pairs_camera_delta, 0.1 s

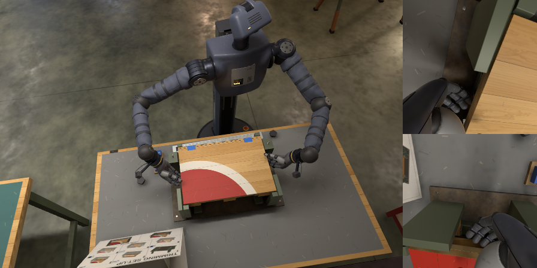R -111 233 1222, 86 51 -1, -21 37 90, 50, tips 14 15 124, 21 80 125, 4 79 125, -13 80 122, -28 85 109. L 331 123 1261, -83 -21 51, -31 -59 -74, 50, tips 15 -14 124, 21 -79 125, 4 -79 125, -13 -80 121, -28 -82 110. Base. Camera 1339, -5 -51 -86

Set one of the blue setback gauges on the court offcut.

R: position x=-23 y=-11 z=+4 rotation rx=+0.0 ry=+0.1 rz=+0.0 thumb thumb_x=+0 thumb_y=+1 thumb_z=+0 index index_x=+0 index_y=+1 index_z=+0 middle middle_x=+0 middle_y=+0 middle_z=+0 little little_x=+0 little_y=-3 little_z=+0 | L: position x=+20 y=+7 z=-10 rotation rx=-0.1 ry=+0.0 rz=+0.0 grip=-1 thumb thumb_x=+0 thumb_y=+0 thumb_z=+0 index index_x=+0 index_y=-1 index_z=+0 middle middle_x=+0 middle_y=+0 middle_z=+0 ring ring_x=+0 ring_y=-1 ring_z=+0 little little_x=+0 little_y=+1 little_z=+0 | base forward=+0 left=+0 turn_left=+0.0
